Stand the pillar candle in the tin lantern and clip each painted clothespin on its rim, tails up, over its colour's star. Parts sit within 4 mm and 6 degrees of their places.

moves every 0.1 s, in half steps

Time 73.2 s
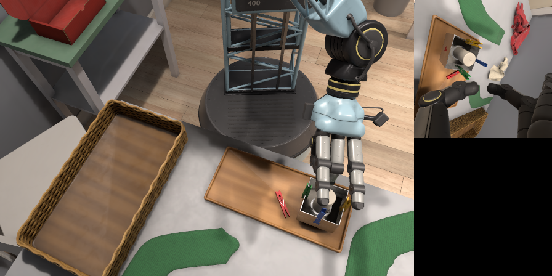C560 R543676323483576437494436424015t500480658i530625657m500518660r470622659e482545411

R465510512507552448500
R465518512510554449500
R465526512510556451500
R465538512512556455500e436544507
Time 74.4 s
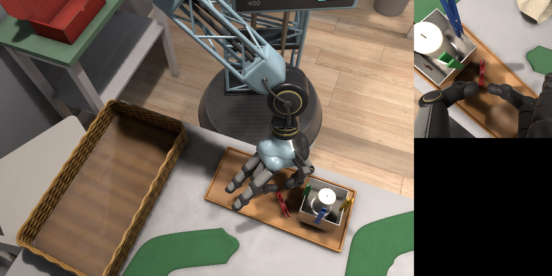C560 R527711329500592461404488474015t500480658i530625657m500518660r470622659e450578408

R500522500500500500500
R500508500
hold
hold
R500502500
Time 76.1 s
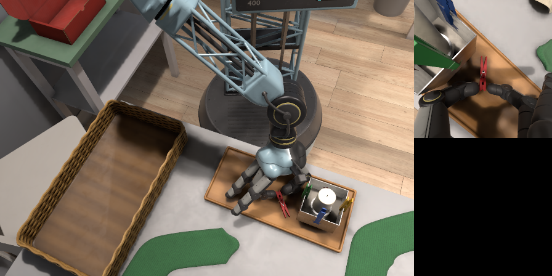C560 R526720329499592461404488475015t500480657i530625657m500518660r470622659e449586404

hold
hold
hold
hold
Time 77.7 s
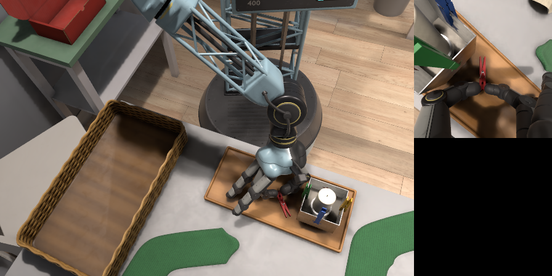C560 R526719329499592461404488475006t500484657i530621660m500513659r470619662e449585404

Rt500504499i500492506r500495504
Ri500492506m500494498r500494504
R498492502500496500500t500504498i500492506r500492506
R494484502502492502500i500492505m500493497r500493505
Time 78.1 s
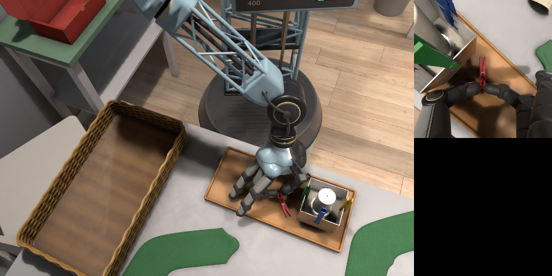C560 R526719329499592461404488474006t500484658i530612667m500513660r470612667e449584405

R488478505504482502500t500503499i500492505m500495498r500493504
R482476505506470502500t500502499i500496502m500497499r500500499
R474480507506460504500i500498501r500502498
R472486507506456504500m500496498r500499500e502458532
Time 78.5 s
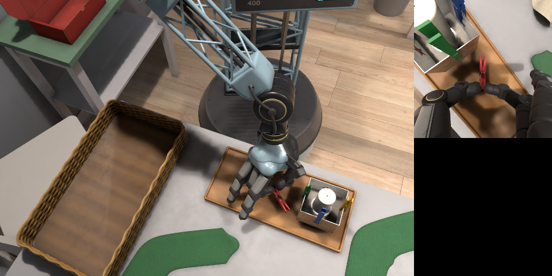C560 R522714330505593465412487454005t500484658i530605671m500513660r470608669e449576411

R474490507506456502500t500503498i500498501r500495503e505460528
R474492507504458500500i500496502m500495497r500493504e503470524
R474496507504460500500t500504498i500495503m500494497r500492504e483496525
R474498505502460500500i500494503m500494496r500493503e463522528
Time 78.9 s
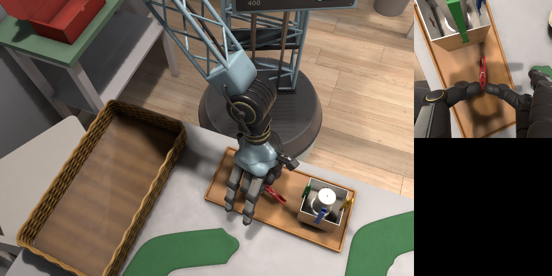C560 R517712332514595471431488428005t500484658i530602673m500513660r470602673e448571416

R474500505502460500500i500495503r500494503e449538530
R474500507502458500500t500505497i500496502m500493496r500496502e444550533
R472502507500456498500i500497501e440560537
R470502507498454498500e440570537
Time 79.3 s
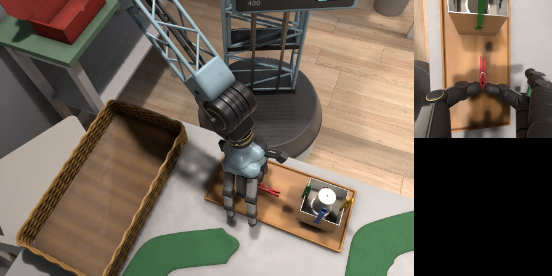C560 R511713334523595478457489410005t500484658i530596676m500513660r470596675e437581424

R470504507498452496500
R470508507496450496500
R468510508494448494500
R468510510494450494500e456582534
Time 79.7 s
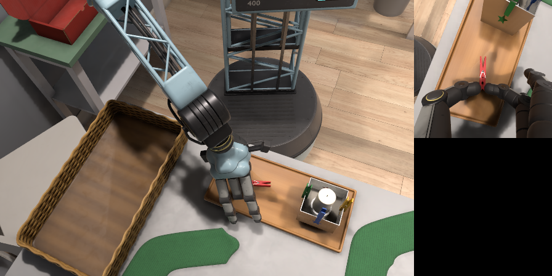C560 R505714336532593485493487401005t500484658i530595676m500513660r470596676e425597432

R472512507496458494500e465578526
R478514505496466494500
R484516503496474496500
R490514502496484498500
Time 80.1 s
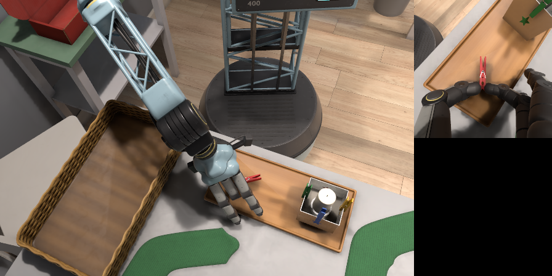C560 R500717337539592492519483403005t500484658i530595676m500513660r470596676e419611436

R496512502498492498500
R498506500t500504498i500499500m500495498r500499501
Rt500502499i500503498m500497499r500503499
Ri500508496r500508496
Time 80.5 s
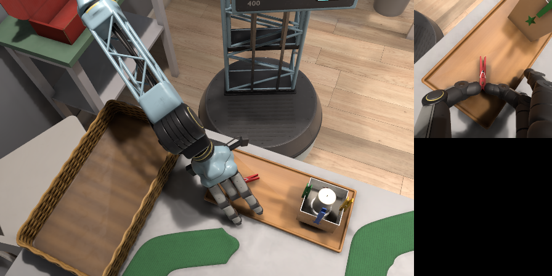C560 R499719337541591493523482404005t500484658i530595676m500513660r470596676e418613437

Ri500511495r500510495
Ri500504498m500498499r500504498
Rt500501500i500495502m500499500r500495502
Rt500499500i500492504m500501500r500493504
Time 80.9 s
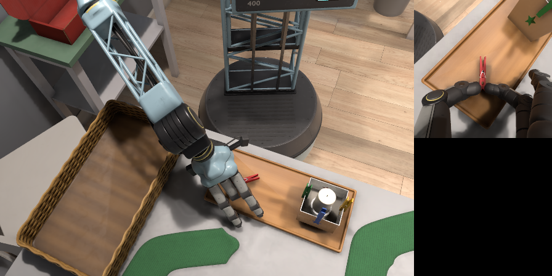C560 R499719337541591493523482404005t500484658i530602673m500513661r470602673e418613436

hold
Rt500498500m500502500
Rt500496500i500510495m500504500r500509495
Ri500518489m500505500r500515491
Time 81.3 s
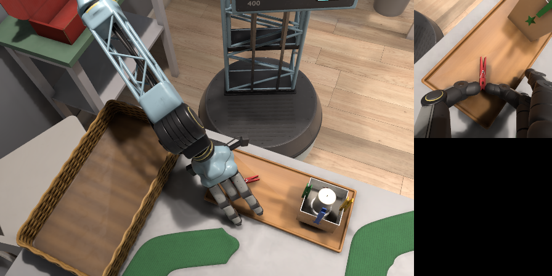C560 R499719337540591493523482404009t500482658i530598675m500515661r470599675e418613436

Ri500519488r500516490
Ri500517488r500515489
Ri500512491r500513490
R500494500500496502500r500510492
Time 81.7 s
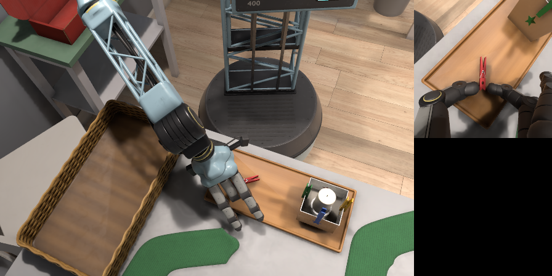C560 R499719337540591492523482404015t500480658i530620660m500518661r470618662e418613436

R502482500498492504500i500504497
R504470502492482508500
R508466504485462517500i500501499r500501499e510466494
R512468503479446525500r500501499e515460485
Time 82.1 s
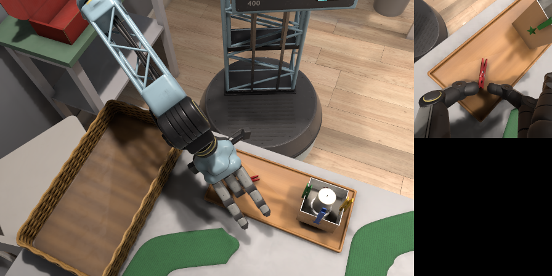C560 R500713338535593493539479410015t500480658i530624657m500518661r470624658e420608436

R516476503479438529500e521456477
R514482503481434531500e525460471
R514488503483434531500e527464469
R514490503487434531500e528462467
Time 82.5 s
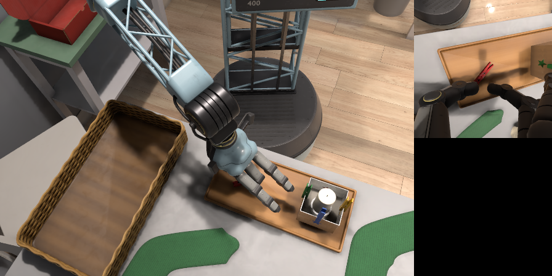C560 R502709338519598492577480439015t500480658i530624657m500518661r470625657e425600430

R514492503491432530500e532464462
R514496505495432530500e534466460
R514498503497432530500e536470458
R514498503499432530500e540470456
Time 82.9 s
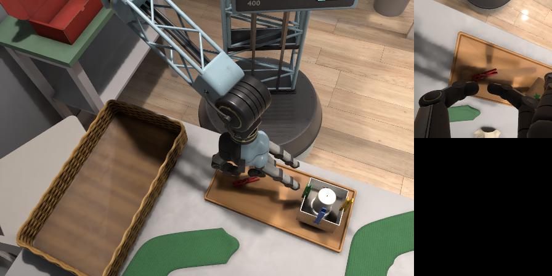C560 R505708339501600491599498487015t500480658i530624657m500518661r470625657e432592421

R514502505503434530500e544472454
R514502503507434530500e548474452
R514502503512434531500e546478452
R514502503514434531500e548480452
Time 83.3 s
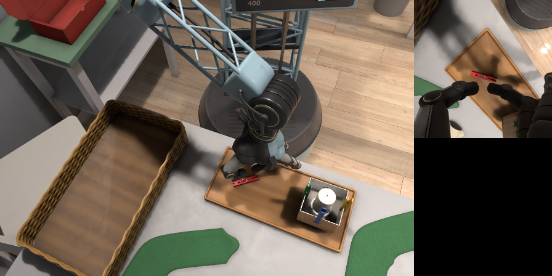C560 R508708340481598491587521544015t500480658i530624657m500519661r470625657e442587411

R514504503515436529500e554480451
R512506503519438529500e556484449
R514506503522438531500e558488449
R514506503524438531500e560492449
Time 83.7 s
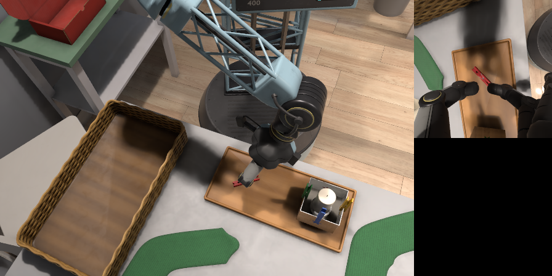C560 R510709340466594491555528579015t500480658i530624657m500519661r470625657e453584401

R514508505528440531500e560496449
R512510503531442529500e562500449
R512512503533446528500e562504451
R512512503531450527500e558508455
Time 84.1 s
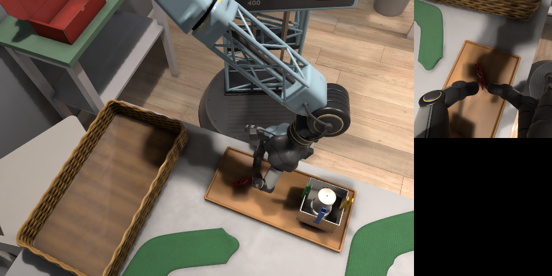C560 R513711341448585491503512599015t500480658i530624657m500519661r470625657e466583390

R512512503527460523500e550510462
R508512502523470517500e539512470
R504512500515480511500
R502510500508490508500
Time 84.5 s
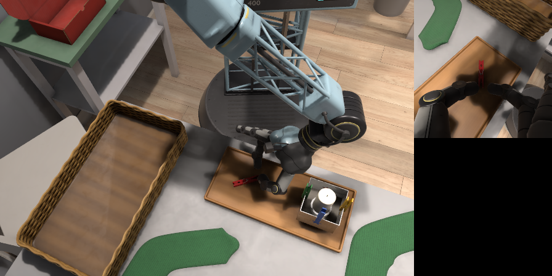C560 R514713342440579492479494598015t500480658i530624657m500519661r470625657e474585384

hold
R502500500500500500500
hold
R500500502
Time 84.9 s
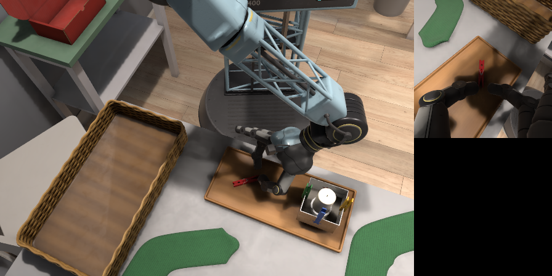C560 R514714342438578492476491597015t500480658i530624657m500519661r470625657e476586383

hold
hold
R498504498
R498508496500498500500
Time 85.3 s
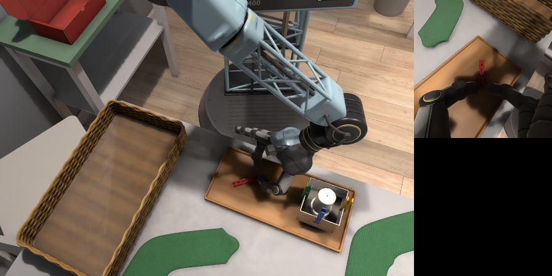C560 R514715341438578492476491597015t500480658i530624657m500519661r470625657e476586383

R498510498
R500510500
R500510500
R500512500
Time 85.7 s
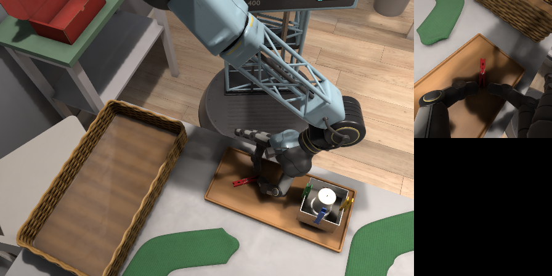C560 R514717341438578491475491597015t500480658i530624657m500519661r470625657e476587382

R500512500e496514496
R500510500
R500510500
R500510502
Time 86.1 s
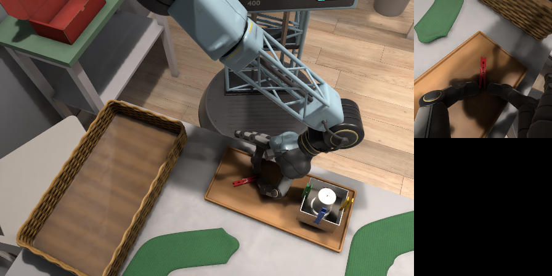C560 R514719341438578491475491597015t500480658i530624657m500519661r470625657e476590381

R500500500
R500498502
hold
hold
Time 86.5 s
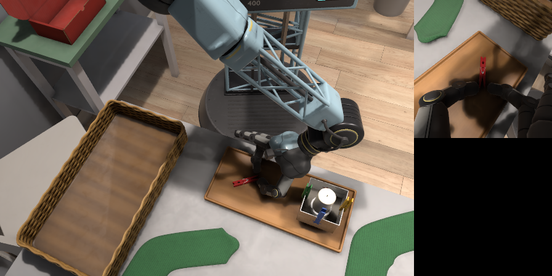C560 R514719341438578491475491597015t500480658i530624657m500519661r470625657e476589381

hold
hold
hold
hold
Rt500503500m500496499
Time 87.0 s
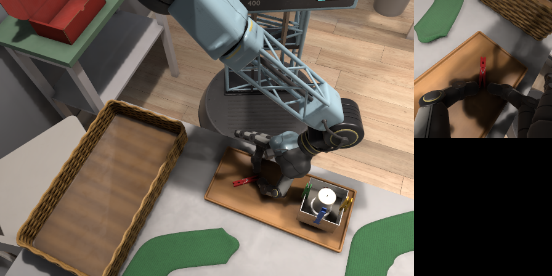C560 R514719341438578491475491597015t500480658i530624657m500519661r470625657e476589381

Rt500505500m500494499
hold
Rt500504500m500495500
Rt500499500m500499500
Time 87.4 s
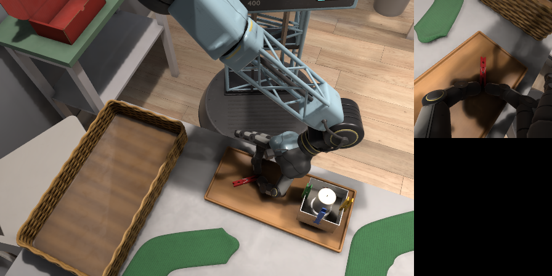C560 R514719341438578491475491597007t500484658i530624657m500514660r470625657e476589381

Rt500500499i500498502m500497498r500498502
Rt500501498i500494505m500496497r500493506
Rt500503498i500493506m500495498
Ri500492506r500492506
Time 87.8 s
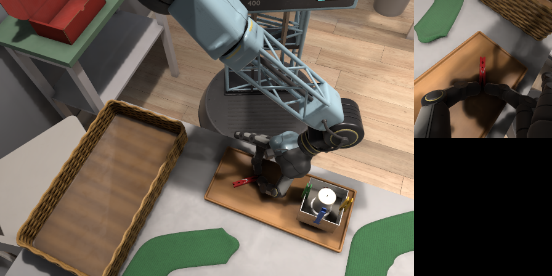C560 R514719341438578491475491597006t500483658i530621660m500513659r470621660e476589381

Ri500492506m500496499r500492506
R500498500i500492506r500492506
R500496500i500493505r500492505
R500490500t500504499i500493504m500496498
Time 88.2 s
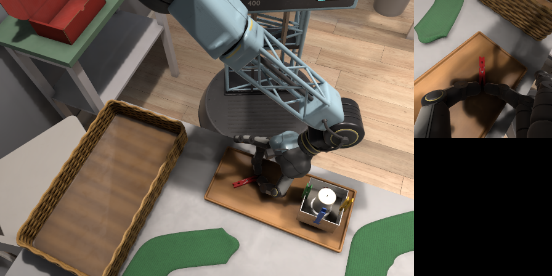C560 R514719341438578491475491597006t500483658i530612667m500512660r470612667e476589381

R500484500t500503499i500494504r500495503
R500478500t500502499m500498499r500497502
R500474500i500500501r500499500
R500478500i500502499r500502499e496488508
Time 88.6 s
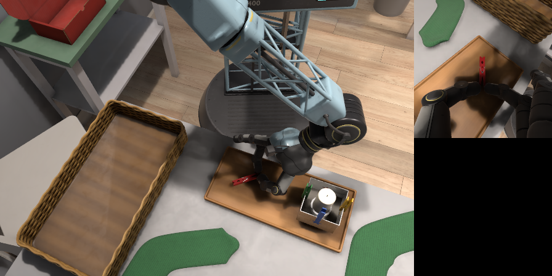C560 R514715341438578491475492597006t500484658i530605671m500512660r470606671e476585383

Ri500503498r500503498
Ri500504497m500497499
R500500500
Ri500501499r500501499
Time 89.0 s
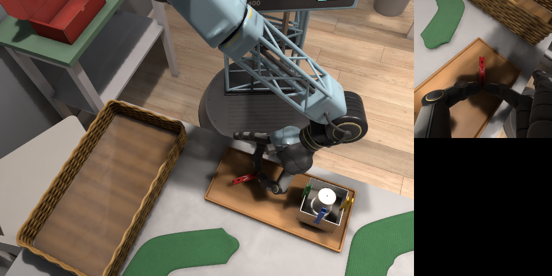C560 R514713341438578491475491597006t500484658i530610669m500513660r470608669e475585384

R500492500498500498500
R504480500498500496500
R510468498493502488500
R518458495489506477500e460470542
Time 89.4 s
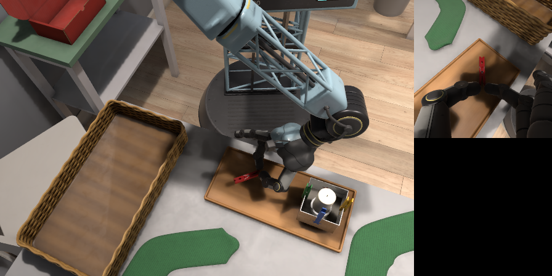C560 R515709341441580489476495597006t500484658i530609669m500512660r470609668e474581387

R524456495486508469500m500497498e444472553
R526458493486508465500e441478557
R528462491488508463500t500502499i500498501m500496498r500499501e439486559
R528466491488510463500t500503499i500496502r500496503e439494557
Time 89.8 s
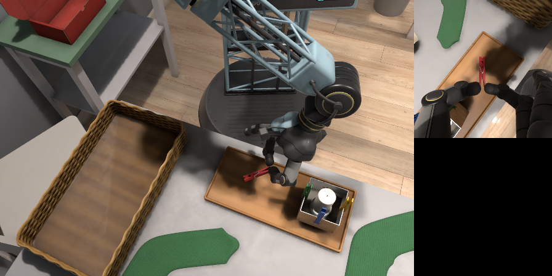C560 R522700339462591484483510598006t500484658i530609669m500512660r470609668e462576398

R528468491488510463500t500503498i500494504m500495497r500494504e437504555
R528470491490510460500t500504498i500492504m500494497r500492505e436512553
R528472493490510460500i500492504r500493504e434520553
R528474493492510460500i500494503r500494503e436530549
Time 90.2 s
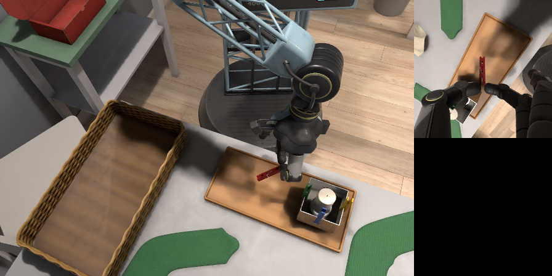C560 R528693337487597478495522598005t500484658i530600673m500512660r470601673e449578409

R528476493494510458500i500495502r500496502e438540547
R528476491494510458500i500496502r500496502e438548545
R528478491496510458500e442556541
R528480491498510458500e446562537
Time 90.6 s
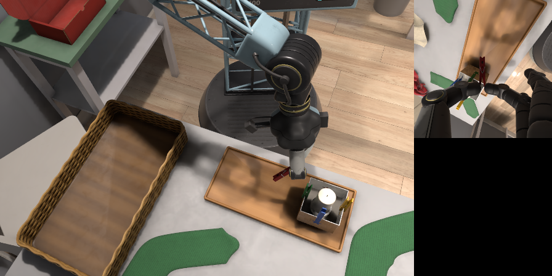C560 R535688335514596474510525596005t500484658i530595676m500512660r470597676e437587419

R528480491498510460500e450570532
R528482491498510460500
R530484491500508458500
R530484491502508458500
